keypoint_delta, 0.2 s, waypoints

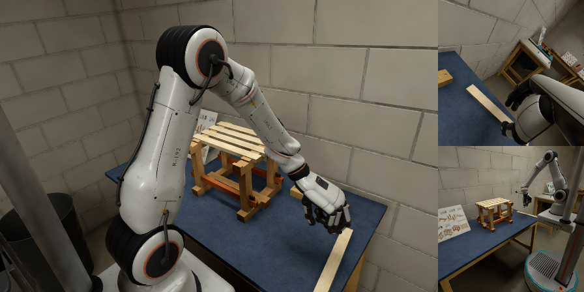R 264 646 623, -3 100 -1, 88 2 -48, 38, tips 21 37 176, 34 96 178, 9 96 178, -14 57 94, -30 55 84. Base. Camera 804, -5 47 88, 100 10 0

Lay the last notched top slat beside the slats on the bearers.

R516530474505501508507499494t500500500i500500500m500500500r500500500l500500500 B500500500
